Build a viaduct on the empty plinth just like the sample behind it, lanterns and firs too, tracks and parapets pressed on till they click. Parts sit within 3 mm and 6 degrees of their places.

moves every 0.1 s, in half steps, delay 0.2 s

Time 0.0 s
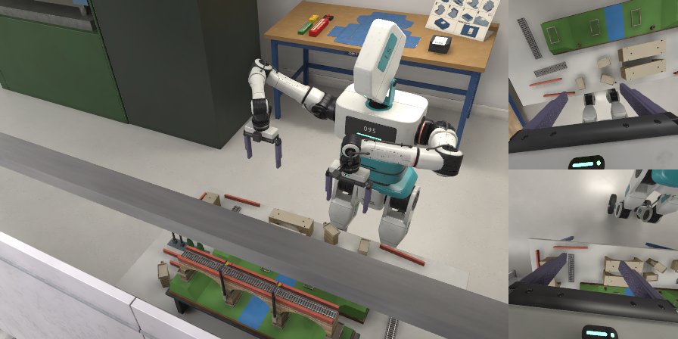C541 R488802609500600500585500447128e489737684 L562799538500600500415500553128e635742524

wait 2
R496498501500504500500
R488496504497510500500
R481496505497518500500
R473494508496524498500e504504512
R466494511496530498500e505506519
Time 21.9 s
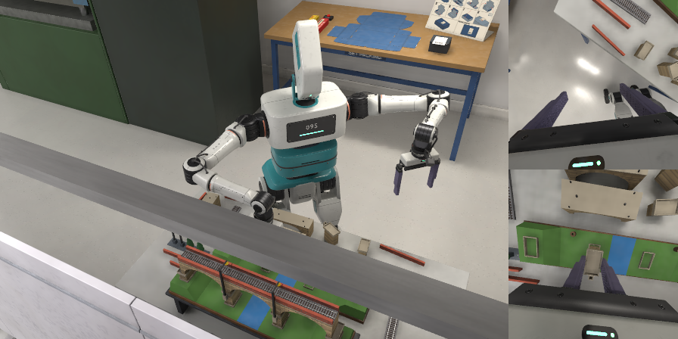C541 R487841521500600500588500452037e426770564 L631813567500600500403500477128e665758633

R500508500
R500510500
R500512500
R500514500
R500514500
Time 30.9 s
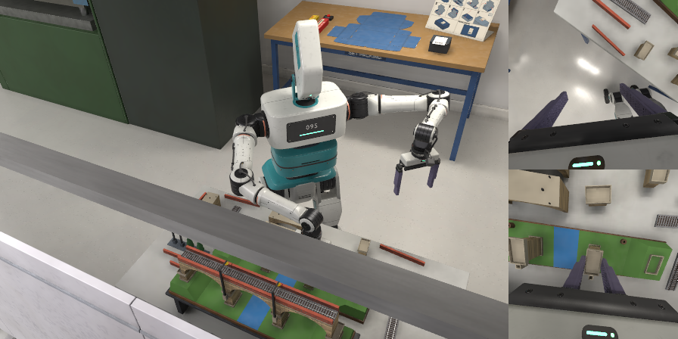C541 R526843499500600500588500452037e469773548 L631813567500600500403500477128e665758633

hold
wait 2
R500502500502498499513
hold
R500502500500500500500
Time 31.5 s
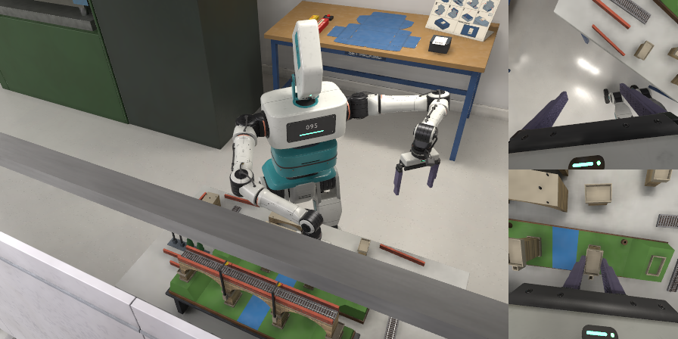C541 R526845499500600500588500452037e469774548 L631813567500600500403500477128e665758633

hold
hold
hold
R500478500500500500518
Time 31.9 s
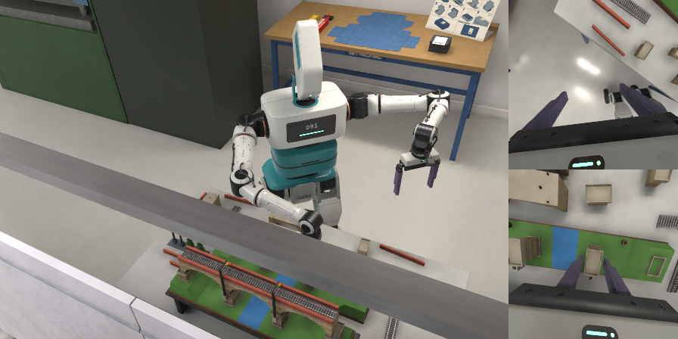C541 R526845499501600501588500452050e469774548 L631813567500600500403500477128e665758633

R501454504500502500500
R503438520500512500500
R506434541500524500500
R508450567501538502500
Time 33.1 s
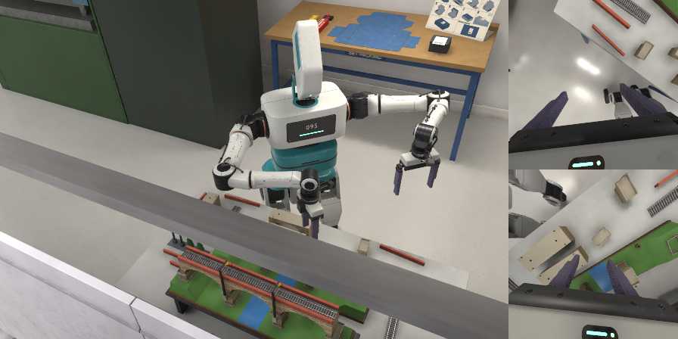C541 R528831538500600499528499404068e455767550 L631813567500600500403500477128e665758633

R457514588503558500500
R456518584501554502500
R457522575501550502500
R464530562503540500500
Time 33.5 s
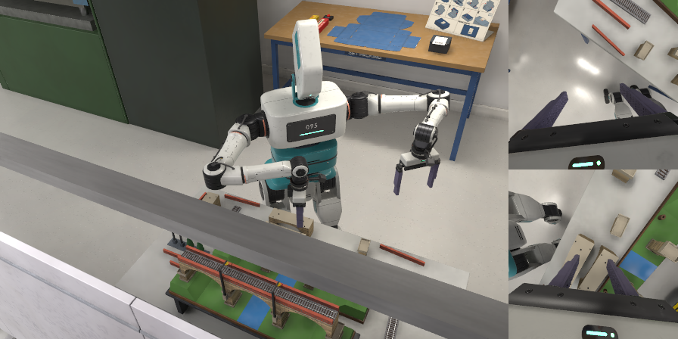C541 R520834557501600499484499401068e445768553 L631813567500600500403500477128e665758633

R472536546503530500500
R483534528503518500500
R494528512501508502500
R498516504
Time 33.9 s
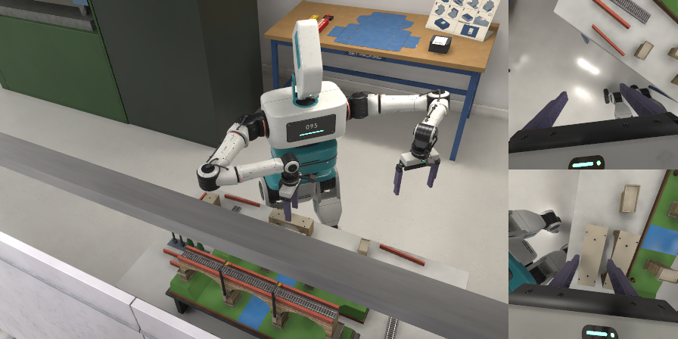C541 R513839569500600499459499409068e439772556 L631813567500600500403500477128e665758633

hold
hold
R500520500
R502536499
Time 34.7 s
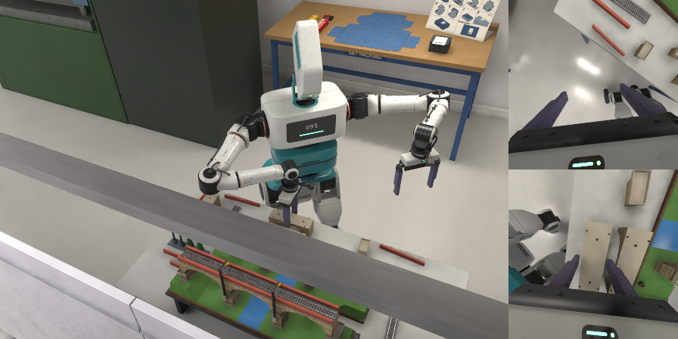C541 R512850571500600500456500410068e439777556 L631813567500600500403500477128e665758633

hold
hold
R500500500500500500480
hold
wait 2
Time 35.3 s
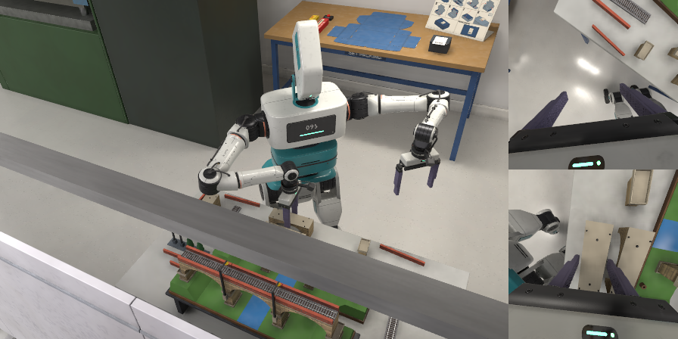C541 R512851571500600499456499410068e439777556 L631813567500600500403500477128e665758633

hold
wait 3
R500470500
R500438500
R502416499
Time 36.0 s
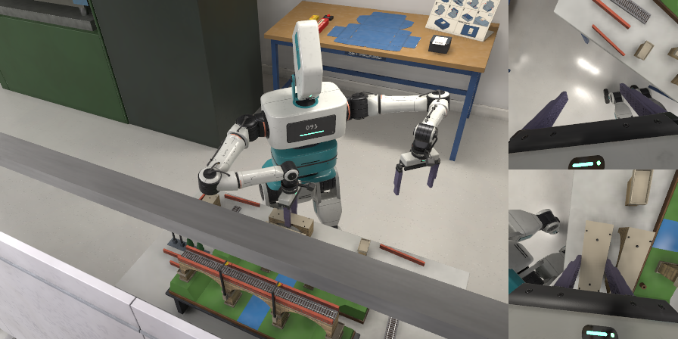C541 R512851571500600499456500410056e439777556 L631813567500600500403500477128e665758633

R500404497
R503400490501492502500
R504408479501482502500
R510444460500464500500
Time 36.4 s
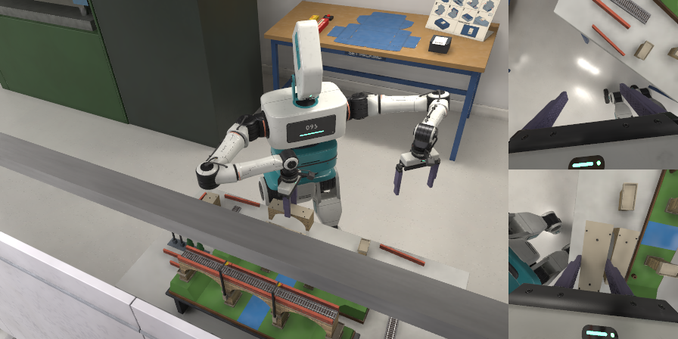C541 R512834570500600499456499410056e439769556 L631813567500600500403500477128e665758633

R514484442500452500500e503494498
R514512442500452500500
R513522450500458500500
R508522464500470500500
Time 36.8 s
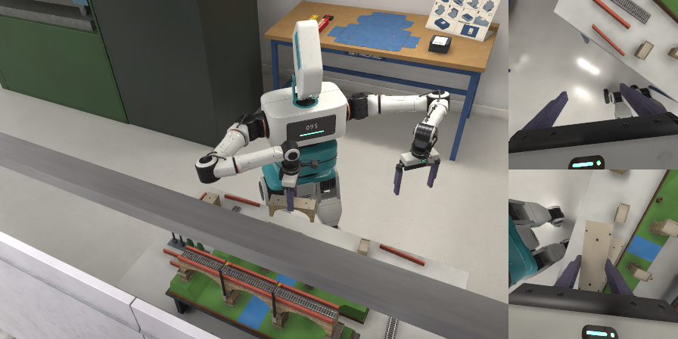C541 R514821562500600500480500402056e440763555 L631813567500600500403500477128e665758633

R505516476499480498500
R503508488499490498500
hold
hold
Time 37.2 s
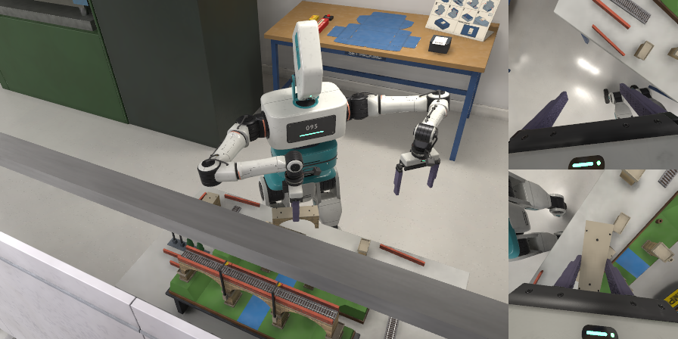C541 R516825554500600501505501400056e441766555 L631813567500600500403500477128e665758633

hold
B497500504
B488500517
B476499534
R501496504498498501500 L502498506 B465498549
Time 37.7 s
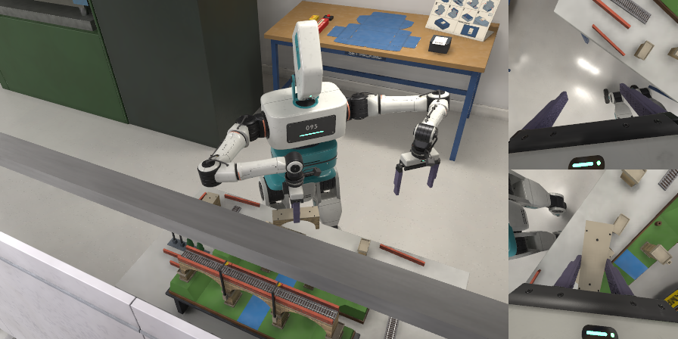C541 R517826553500600500506500400056e442766555 L631813568500600500403500477128e665758634

R501496504 L500498507 B458498559
R501498502 B455498563
B456498562
B461498555
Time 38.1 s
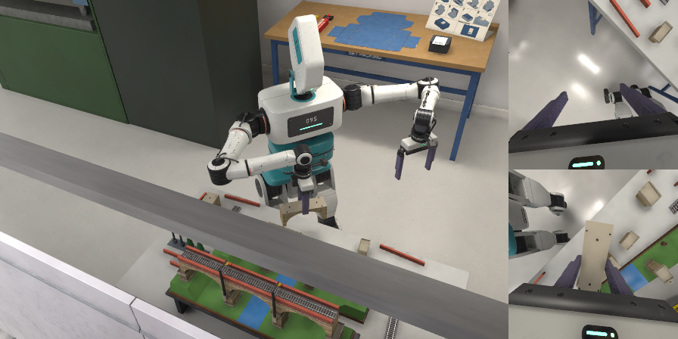C541 R526826566500600500520500402056e452766557 L637813596500600500407500463128e662758666

B470498543
B481499527
R499502496 L501502494 B494500511
L501502494 B507500506
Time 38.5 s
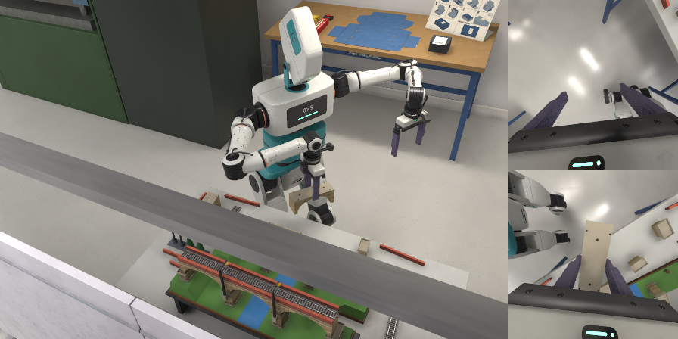C541 R535825584500600500537500407056e464766561 L640813632500600499414500448128e652758705

B518500513
B528501524
B538501533
L503502500 B547502541
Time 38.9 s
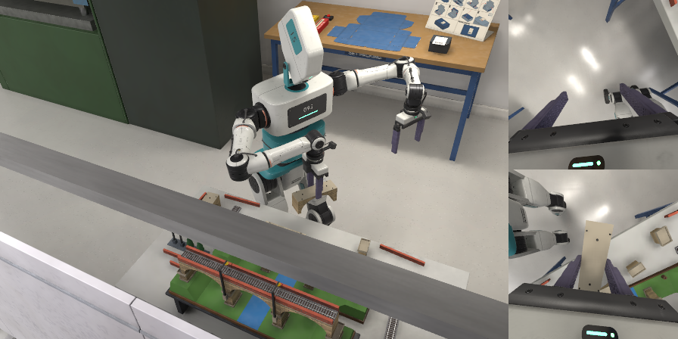C541 R539826582500600500540500408056e469766558 L642813635500600500416500445128e652758708

R502500499 B554502547
L503500500 B559503551
L501500502 B563503555
B565504557
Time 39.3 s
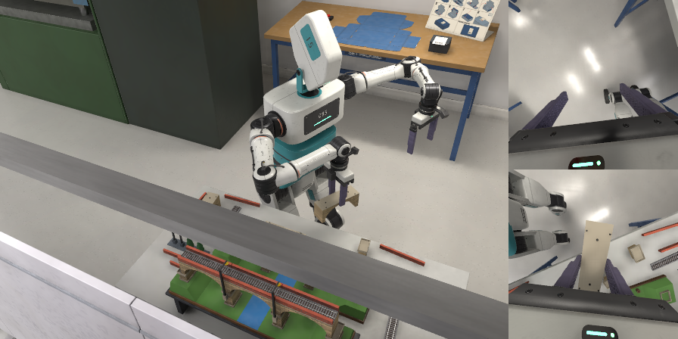C541 R563826570500600500551500414056e496766537 L658813634500600500424500436128e659758708

B565504556
B562503554
B558503551
B553502546
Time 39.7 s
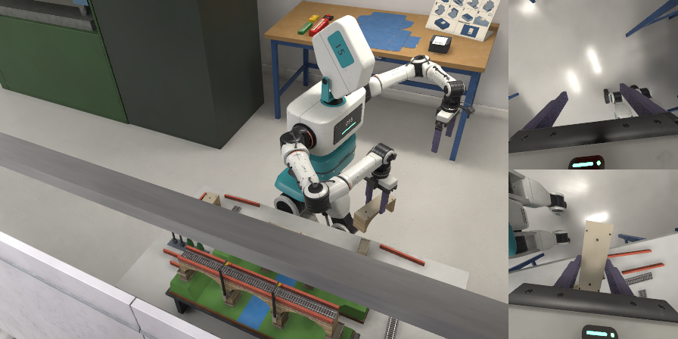C541 R599826557500600500565500424056e538766513 L682813637500600500436500423128e670758710

B546502540
B537501533
B527501524
B516500514
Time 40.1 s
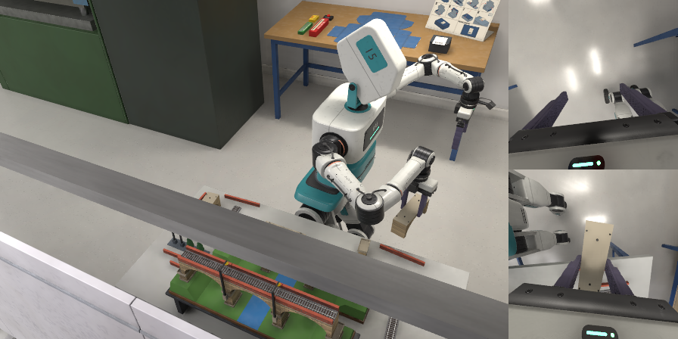C541 R630826551500600500575500434056e576766499 L701813642500600500447500415128e678758712

R497498500 L499498498
B501500496
B500500488
R500500500 B501500481
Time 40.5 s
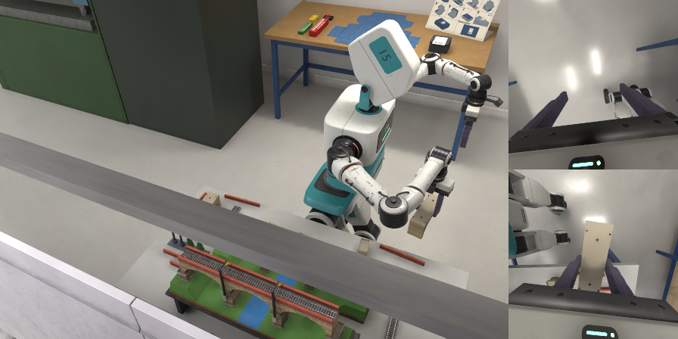C541 R641826550500600500578500438056e589766495 L707813644500600500452500412128e681758713

B501500474
L499500498 B502500467
R499500498500502500500 B502500460
R499500498 B502500454
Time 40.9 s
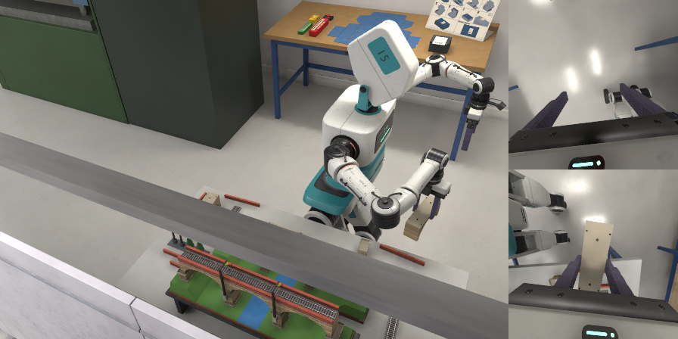C541 R636826546500600500575500433056e582766495 L708813637500600500447500415128e686758707

B502500448
B502500442
B502500437
L500500497 B502499433
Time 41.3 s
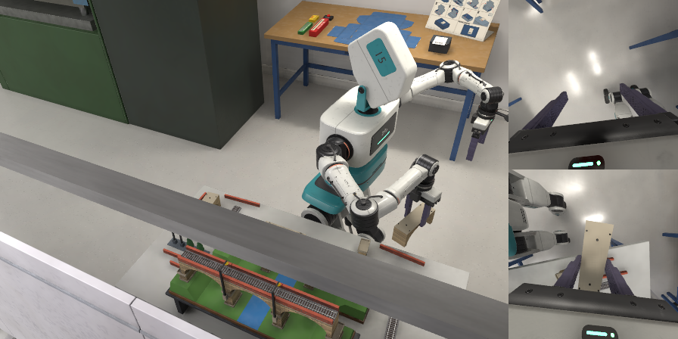C541 R625826538500600500564500423056e564766495 L709813618500600500436500423128e697758691

B503499428
B503500425
B503500422
R498498501 B503500420
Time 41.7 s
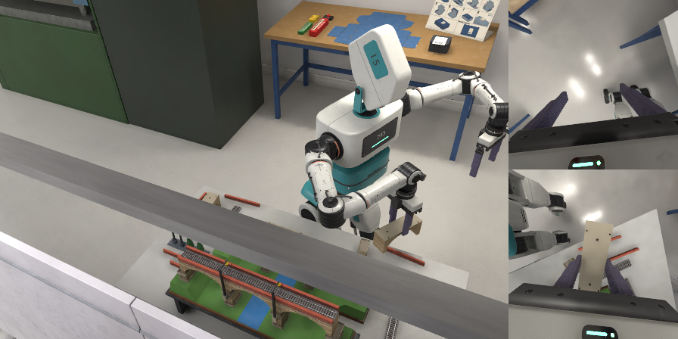C541 R607826529500600500547500412056e539766499 L705813590500600500421500438128e709758663

B503500419
B503500418
B503500418
B502500418
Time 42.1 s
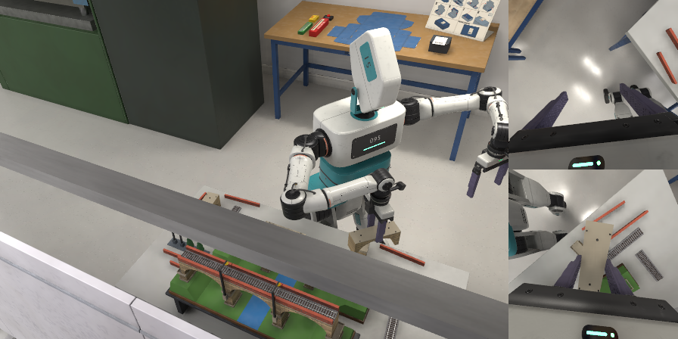C541 R584826524500600500524500403056e510766511 L694813558500600500409500459128e715758629

B502499419
B503499421
B503500425
B503500428
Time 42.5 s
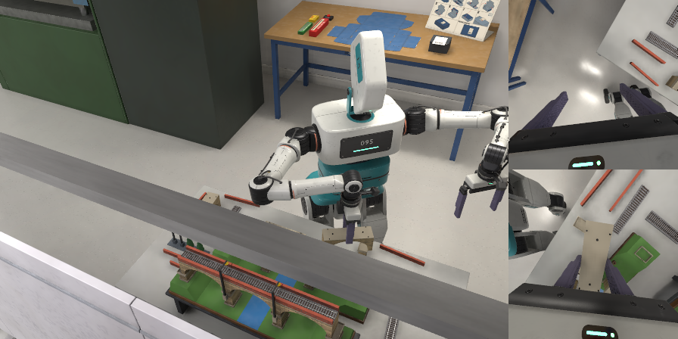C541 R559826525500600500499500400056e484766531 L674813530500600500401500484128e713758593

B502500431
B502500435
B502500441
R502500499 L501500502 B502500447
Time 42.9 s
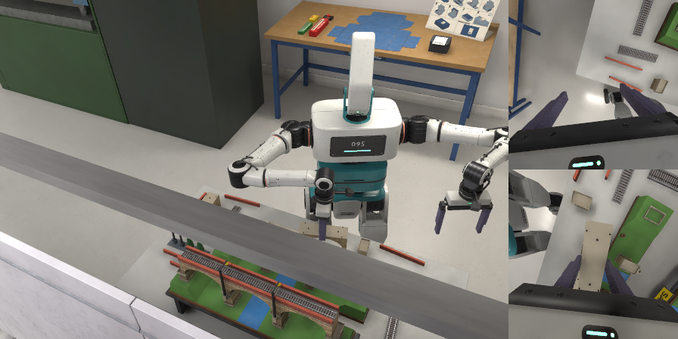C541 R538826530500600500476500403056e467766553 L652813510500600500400500506128e703758563

B502500452
B502500458
B501500465
B501500472
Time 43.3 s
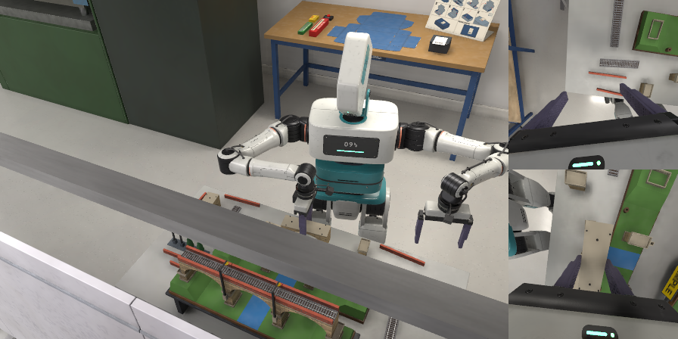C541 R525826536500600500462500407056e457766572 L634813500500600500402500521128e692758542

L503500500 B501500479
R502498499 B500500487
L503500500 B500500494
hold
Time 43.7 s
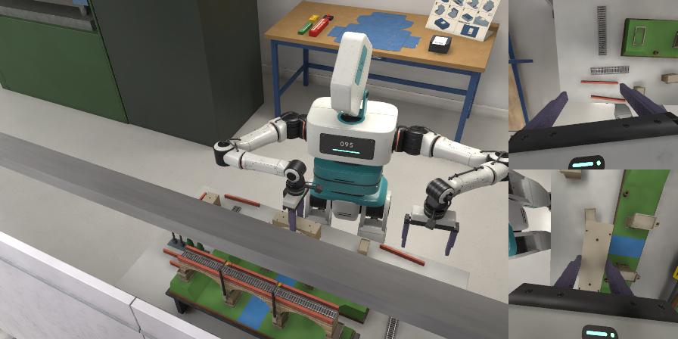C541 R516826542500600500452500412056e453766583 L621813494500600500405500532128e684758532

hold
hold
hold
R494490479
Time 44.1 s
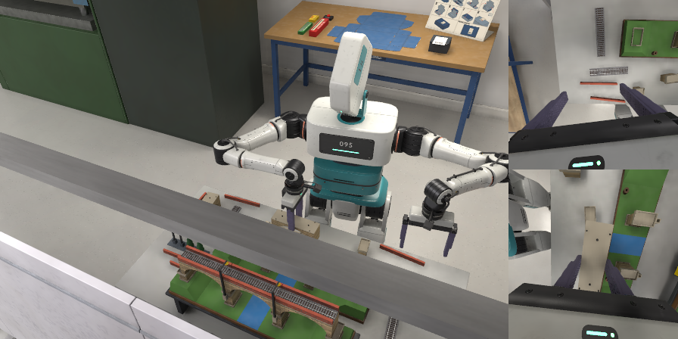C541 R515826543500600500451500413056e453766584 L620813493500600500405500532128e684758531

R488480454
R482482431
R479490416498498501500
R477496414
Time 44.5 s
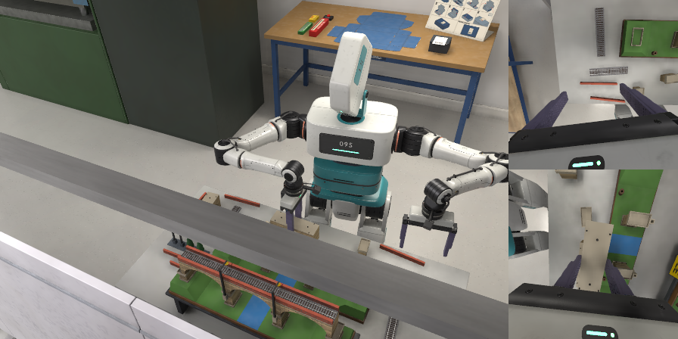C541 R514824538500600500451500413056e454765582 L620813493500600500405500533128e684758531

R478500419
R481504429
R485508444
R491512462
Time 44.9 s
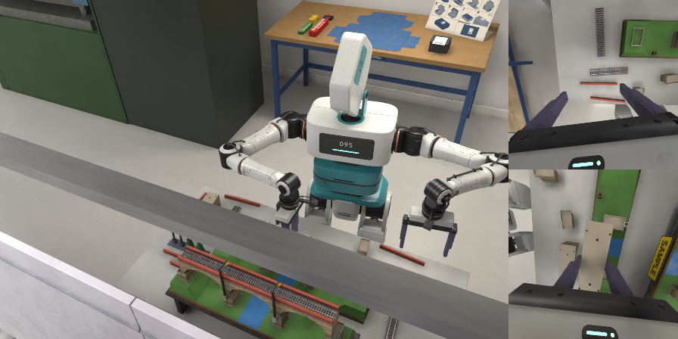C541 R510822522500600501452501412056e460765575 L620813493500600500405500533128e684758531

R495512476498498501500
R496508488
hold
hold
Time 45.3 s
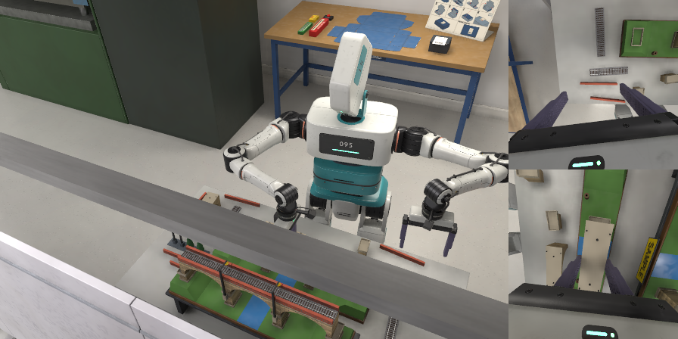C541 R507825510500600500452500412056e463766571 L620813493500600500405500533128e684758531

hold
R501504502
R501508502500500497500
R500512500
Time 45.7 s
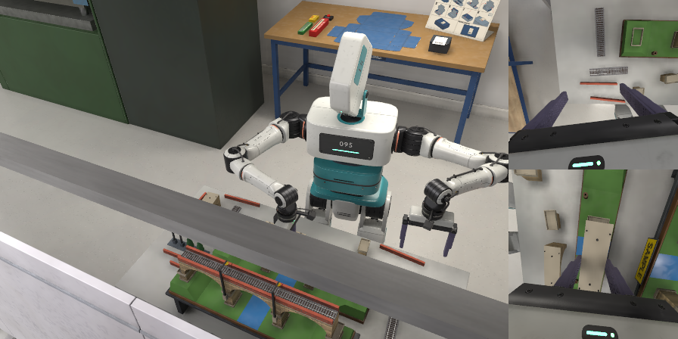C541 R507825510499600500453500412056e464766571 L620813493500600500405500533128e684758531

R500512500
R500512500
R500510500
hold
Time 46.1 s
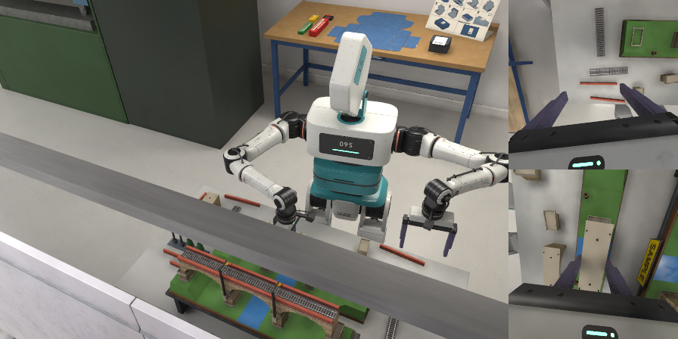C541 R507828510501600500453500412056e463767571 L620813493500600500405500533128e684758531

R500502500
hold
hold
R500502500500500500512
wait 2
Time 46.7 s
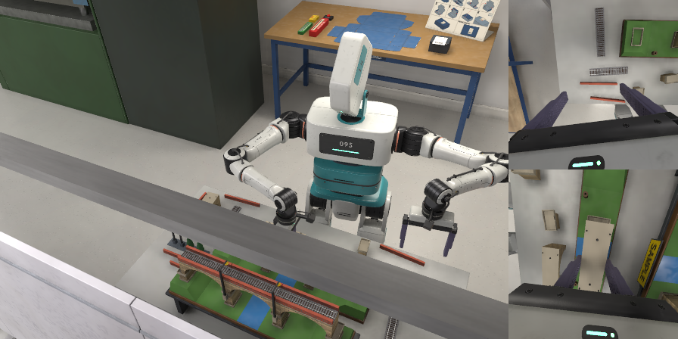C541 R507829510500600500453500412056e463768571 L620813493500600500405500533128e684758531

hold
R500502500
hold
hold
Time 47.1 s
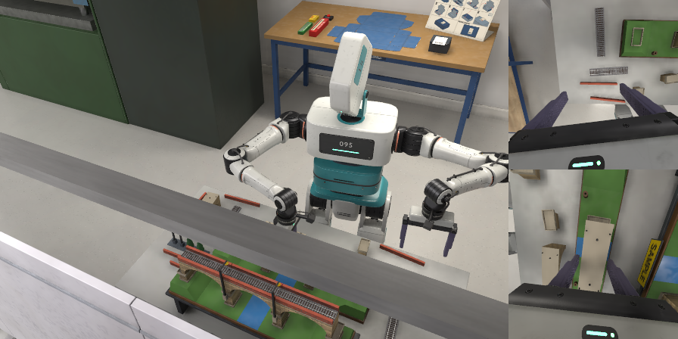C541 R507829510500600500453500412068e463768571 L620813493500600500405500533128e684758531

hold
R500476500
R496452501
R478436507
R453436518
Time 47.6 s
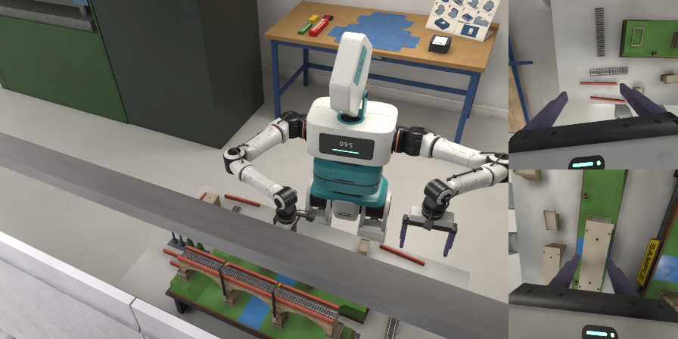C541 R507826510500600500453500412068e463767571 L620813493500600500405500533128e684758531

R426458528
R408490535
R399512536
R401524538501502502500
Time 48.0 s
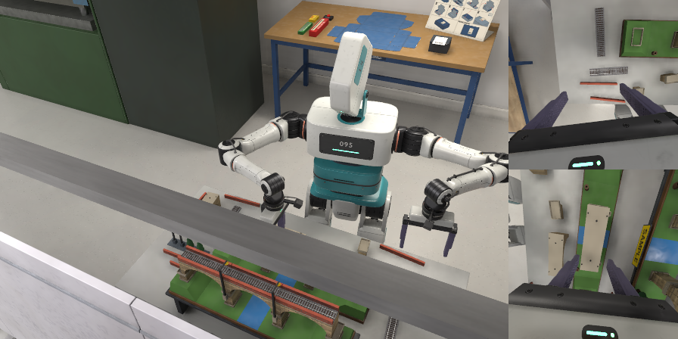C541 R494815515500600499453500412068e458762577 L620813493500600500405500533128e684758531

R401528538e461508567
R401528538
R401526535
R402528537500502500500
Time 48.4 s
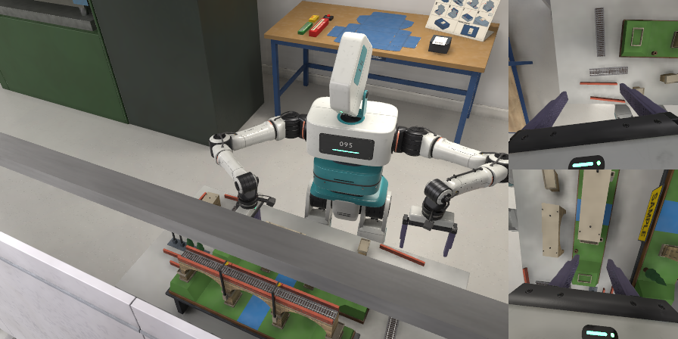C541 R472820523500600500452500412068e448765591 L620813493500600500405500533128e684758531

R401528538
R399526536
R402528537
R404528535
